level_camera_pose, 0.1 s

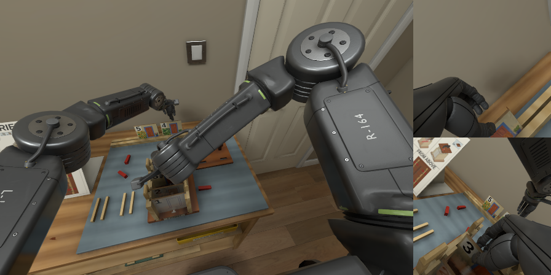R -142 401 255, -16 99 -1, -47 -6 88, 0, tips 13 33 105, 18 46 105, 2 42 105, -11 39 102, -23 41 92. L -160 423 579, 15 99 8, 7 7 -100, 22, tips 13 -22 105, 18 -56 106, 3 -57 105, -10 -57 102, -23 -59 92. Base. Head -12 44. Camera 563, 0 70 72, 100 0 0
R464600314484599499453494588000t500500500i500500500m500500500r500500500l500500500 L460606395515599508507507400022t500500500i500500500m500500500r500500500l500500500 B500500500 E500500

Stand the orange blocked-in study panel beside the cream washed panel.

R464608314484599499453494588000t498513495i499494498m501494497r501499499 Lm500501500
